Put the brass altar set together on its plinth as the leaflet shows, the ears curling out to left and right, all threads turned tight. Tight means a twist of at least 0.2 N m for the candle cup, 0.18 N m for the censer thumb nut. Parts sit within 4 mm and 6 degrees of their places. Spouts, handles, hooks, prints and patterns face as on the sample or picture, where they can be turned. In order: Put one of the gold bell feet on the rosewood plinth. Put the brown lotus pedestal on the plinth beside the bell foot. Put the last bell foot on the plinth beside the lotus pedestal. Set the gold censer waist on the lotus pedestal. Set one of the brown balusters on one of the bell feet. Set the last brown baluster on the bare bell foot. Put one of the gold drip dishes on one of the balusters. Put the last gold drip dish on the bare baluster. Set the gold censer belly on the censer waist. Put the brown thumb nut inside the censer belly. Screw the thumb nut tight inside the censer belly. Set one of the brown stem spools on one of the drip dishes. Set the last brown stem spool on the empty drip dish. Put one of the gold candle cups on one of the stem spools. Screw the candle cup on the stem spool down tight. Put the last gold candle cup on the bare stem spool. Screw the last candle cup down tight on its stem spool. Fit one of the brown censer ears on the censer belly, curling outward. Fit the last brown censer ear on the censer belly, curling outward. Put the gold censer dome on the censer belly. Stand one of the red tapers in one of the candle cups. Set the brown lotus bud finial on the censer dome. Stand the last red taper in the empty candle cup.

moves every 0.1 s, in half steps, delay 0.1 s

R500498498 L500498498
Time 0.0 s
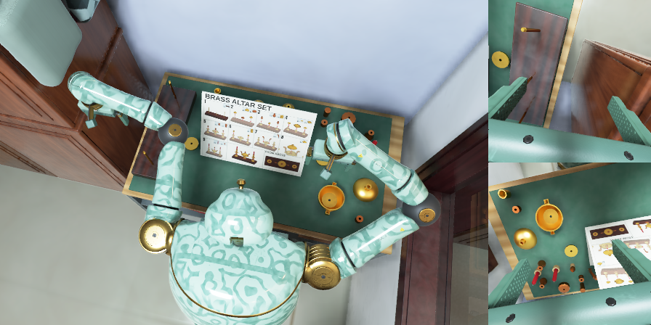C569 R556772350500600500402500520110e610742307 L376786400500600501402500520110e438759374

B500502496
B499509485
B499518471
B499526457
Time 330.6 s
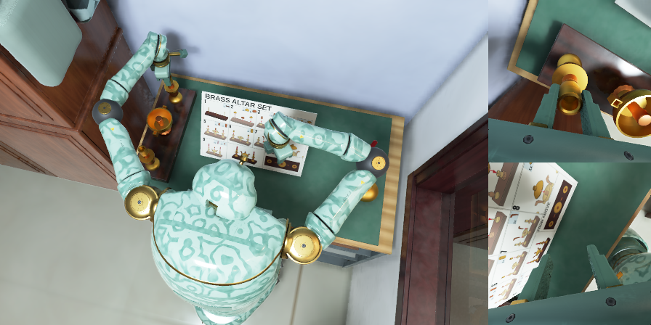C569 R519795369500600500542500409047e586755345 L419813457500600500501500400028e385759393

hold
hold
hold
hold
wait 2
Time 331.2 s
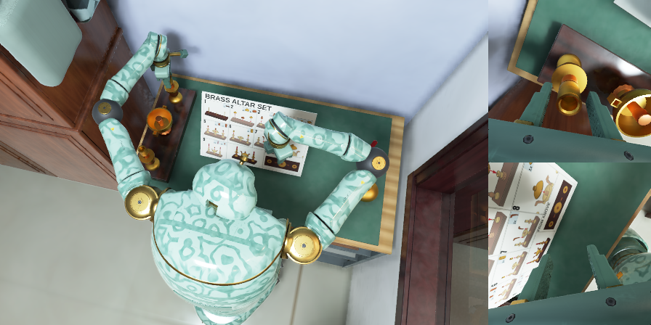C569 R520795369500600500542500409047e587755345 L419813456500600500501500400047e385759393

R513494494500494500500 L500484500
R527490490502488499500 L500466500
R547484484502480496500 L501452494502500499500
R562478478502474496500 L500446486
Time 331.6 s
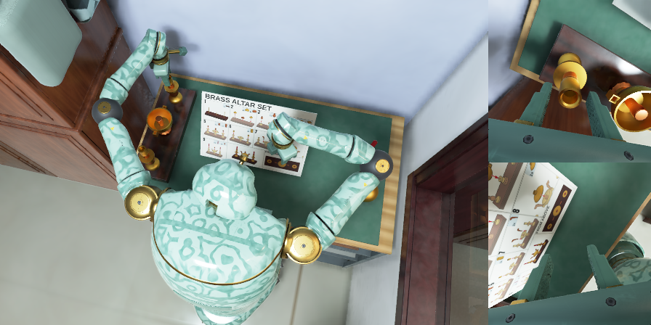C569 R524794367501600501547500412047e589754342 L419808457500600500501500400047e385758392

R573474473504470495500 L500450460499498496500
R580472472503466493500 L500456431500494493500
R581472471505464492500 L499462410499492491500
R581472471506464494500 L498468401499492491500
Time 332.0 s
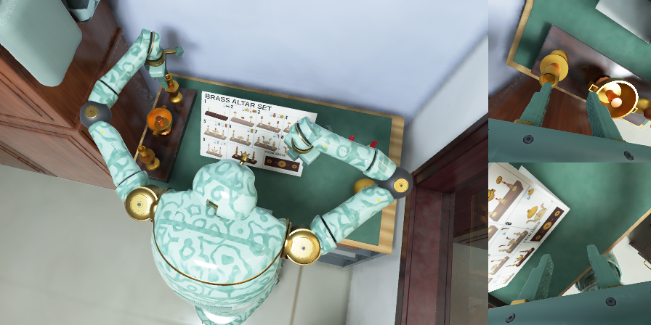C569 R540789362504600504567500426047e599751328 L419798446504600501503501400047e378753388

R581474471506466494500 L500470397500492488500
R580476469506466494500 L502472396500492488500
R579476467507466493500 L502472396500492488500
R576478467508464495500 L501472396500492488500
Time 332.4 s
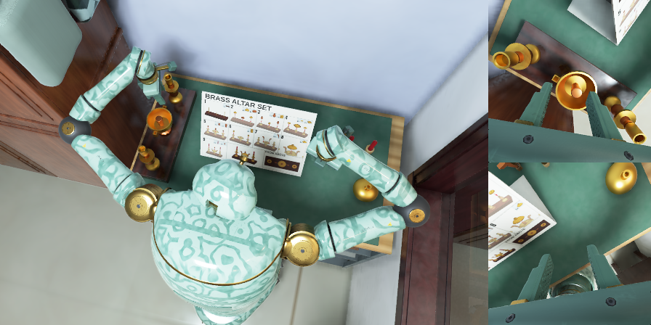C569 R557783356506599511584501446047e607750308 L419792424511599502509501400047e363755376

R575480465508464495500 L500474395500492488500
R574482464510466493500 L500476397500492488500
R573484462510468493500 L501478396498492487500
R570486461511466495500 L503480398498492487500
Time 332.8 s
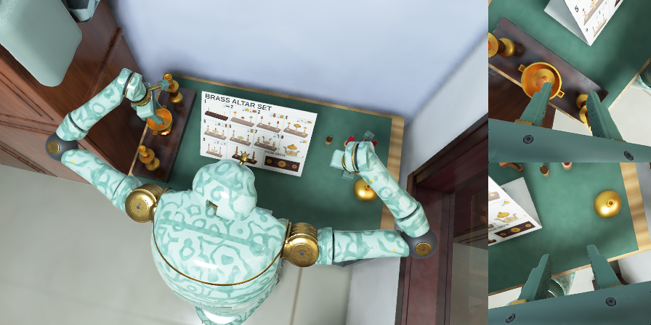C569 R574779348505598519595501470047e611756288 L419787402520598504515501401047e353759365

R566488459512466497500 L503484405500492488500
R564490458512468497500 L503488417501492490500
R559492462512470497500 L504494437500492493500
R550492467511474498500 L503498457498496494500
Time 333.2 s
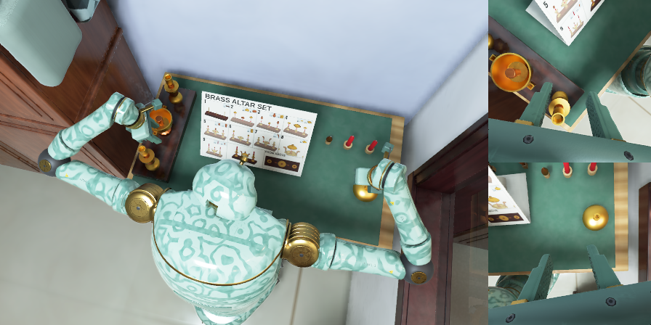C569 R588777339501596530600501495047e610768272 L420784383527596507521501402047e346764354

R537494476506482498500 L501498480
R522496483504488499500
R512498492
hold
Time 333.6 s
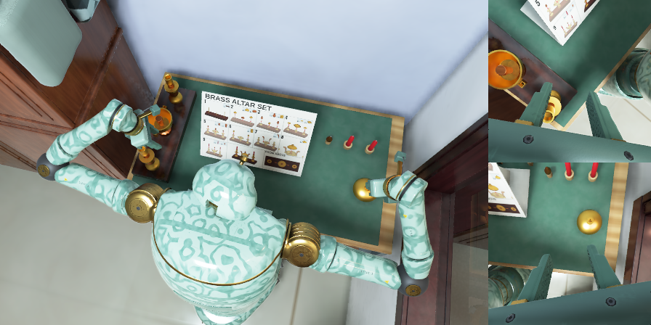C569 R595776335497594535600500508047e608774264 L420784380529595507522500403047e345766351

hold
hold
hold
B500500501
B499501508
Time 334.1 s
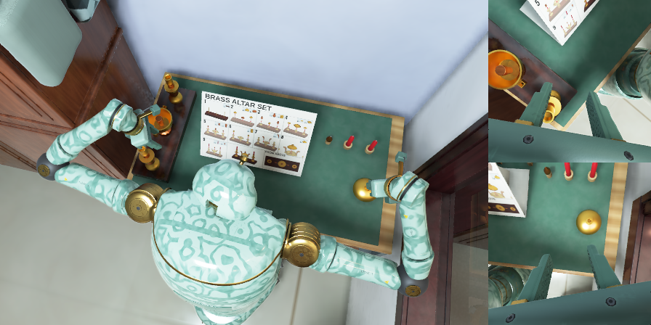C569 R595776335497594534600500508047e608774264 L420784380529595507522500403047e345765351

B497502521
B496504536
B494506549
B493507559
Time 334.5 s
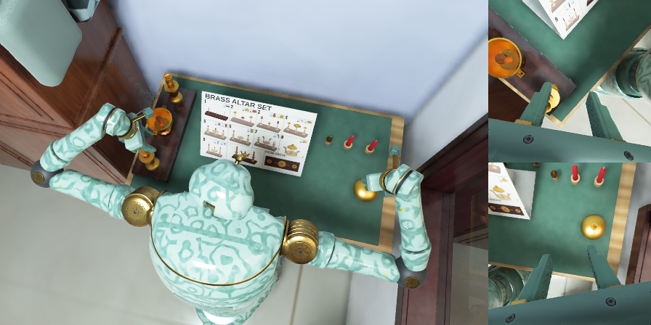C569 R589776343494594534599500515047e607774277 L411783374529595509530500405047e337765338

B491507567
B491508571
B491508572
L499500498 B491507569
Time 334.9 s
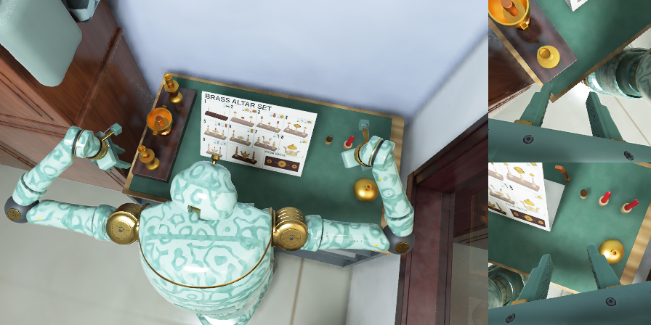C569 R569776364488594532594500535047e600774303 L389783358526595515549500413047e323765306

B492507563
B493506554
B495505542
B497503528
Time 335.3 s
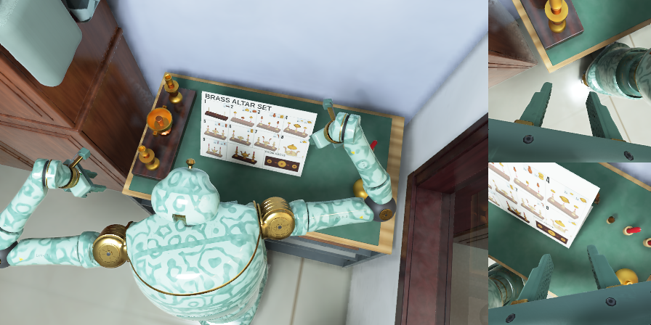C569 R549776378482594529586500551047e591774322 L372784340523595519564500423047e317766279

B499501513
hold
hold
hold
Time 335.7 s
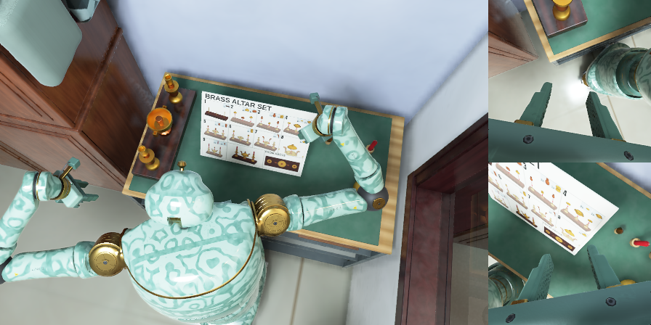C569 R545776381481594529584500554047e590774325 L370784336522595520566500425047e317766275

hold
R500504500 L500502500
R500516502e501502488 L500516502e498520506
R500534502498500500500e502500472 L500534502e497540510
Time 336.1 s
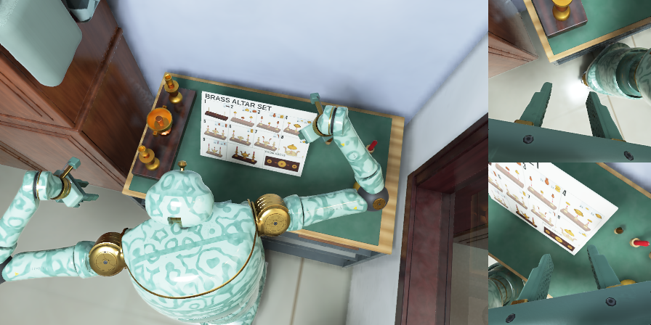C569 R545776381481594529584500554047e590774325 L369784336523595520566500425047e317766275

R500544502e501496458 L498544502498500500500e497552510
R500540500e496484444 L500542500e497550508
R500530496502500498500e489466439 L502532496e498542504
R500516494e483444435 L502516494502500500500
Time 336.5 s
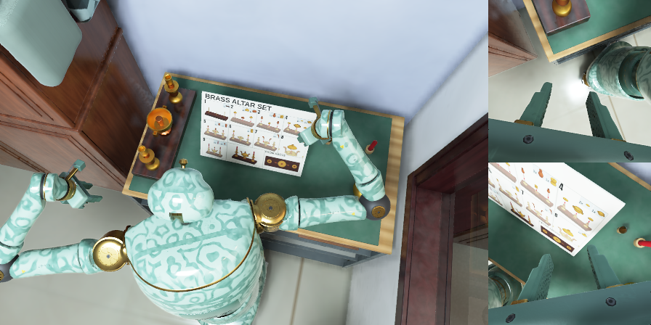C569 R545785381481594528584501554047e590773316 L369793337522596519566499425047e316775278

R500502494e486450449
hold
hold
R502502502500500502500
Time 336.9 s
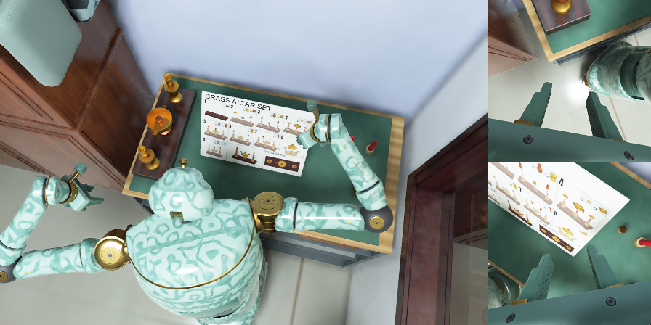C569 R544787381482594529584500554047e587765307 L370795336522595520566500425047e316778277

hold
Re505514510
Re510534523
Re511544533 L500500500
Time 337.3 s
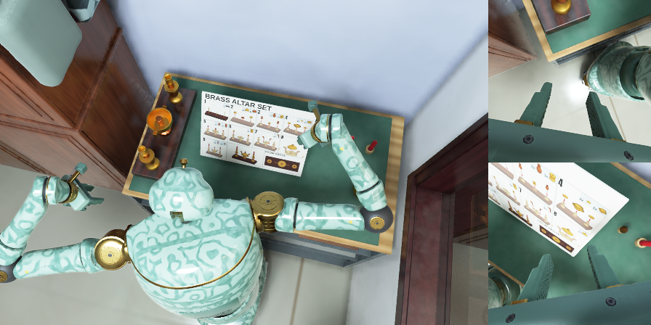C569 R545787381481594529584500554047e588768309 L370795336523595520566500425047e316778277

Re509544535
Re507538534
Re505534532
Re502530530
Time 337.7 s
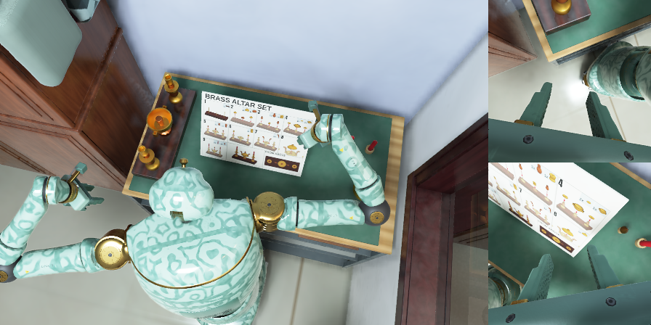C569 R545787381481594529584500554047e589775314 L370795336523595520566500425047e316778277

Re502526524
Re500524526
R500500498e500522522
Re500518520
